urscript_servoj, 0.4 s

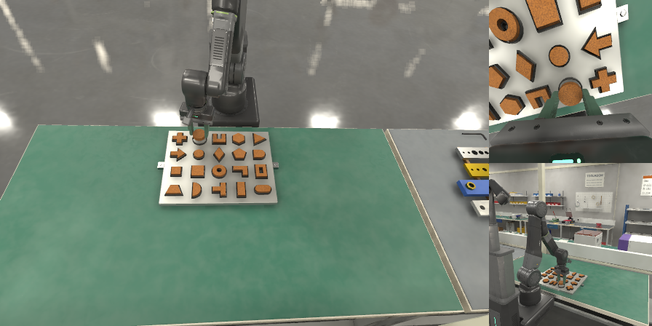R joints 12 18 128 0 35 0, 287 -115 59, 0 0 -100, -21 -98 0, 45. Torso joints 421. Base. Camera 1004 -47 853, -59 9 -80, 6 100 7
servoj([0.2093, 0.3064, 2.2279, -0.0032, 0.6116, 0.0026])
rq_move(151)
set_torso([0.421])
set_base([0.000, 0.000, 0.0000])

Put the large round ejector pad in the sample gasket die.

servoj([0.2088, 0.3315, 2.2395, -0.0032, 0.5743, 0.0033])
rq_move(174)
